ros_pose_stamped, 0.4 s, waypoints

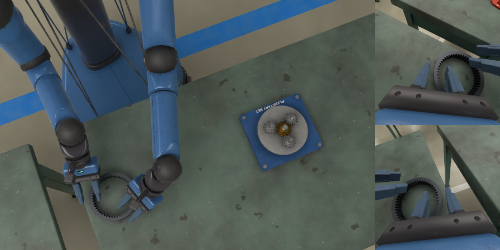R 510 -282 52, 69 -28 -67, -37 -93 0, 40. L 604 -207 51, 10 -70 -71, -99 -15 0, 40. Base. Camera 733 -98 1387, -19 13 -97, 53 85 1
right_pose: {position: {x: 0.5097, y: -0.2818, z: 0.0519}, orientation: {x: 0.897, y: -0.173, z: 0.401, w: 0.077}}
right_gripper: {position: 0.0401}
left_pose: {position: {x: 0.6036, y: -0.2071, z: 0.0506}, orientation: {x: 0.701, y: -0.603, z: 0.289, w: 0.249}}
left_gripper: {position: 0.0399}
base: {forward: 0.0000, left: 0.0000, turn_left: 0.000}

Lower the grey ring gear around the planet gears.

right_pose: {position: {x: 0.5154, y: -0.2846, z: 0.0359}, orientation: {x: 0.897, y: -0.173, z: 0.401, w: 0.077}}
right_gripper: {position: 0.0311}
left_pose: {position: {x: 0.6046, y: -0.2140, z: 0.0351}, orientation: {x: 0.699, y: -0.604, z: 0.289, w: 0.250}}
left_gripper: {position: 0.0319}
